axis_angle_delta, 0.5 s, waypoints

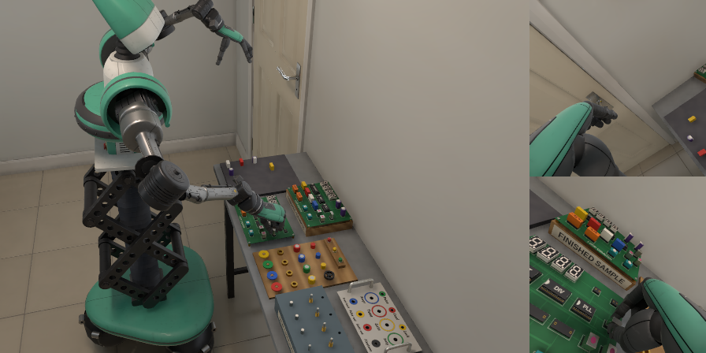R 407 -331 24, 8 0 -100, 100 0 8, 0, tips 15 39 124, 16 55 125, 6 45 64, -10 43 57, -22 42 52. L 398 202 390, 0 0 -100, -100 0 0, 96, tips 15 12 123, 21 -106 124, 4 -106 125, -13 -107 122, -28 -104 102. Base. Camera 30 -1479 1119, 23 77 -59, 96 -27 2

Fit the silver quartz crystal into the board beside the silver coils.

right position: -0.2 -0.1 -1.5; rotation: 0.11 0.98 -0.19 0.3; thumb: 0.5 3.5 -1.8; index: 0.8 -3.5 -2.2; middle: 0.0 0.0 -0.1; ring: 0.0 0.0 0.0; little: 0.0 0.0 -0.1
left position: 0.1 -0.1 0.0; rotation: 0.52 0.86 0.01 0.1
base: 0.0 0.0 0.0
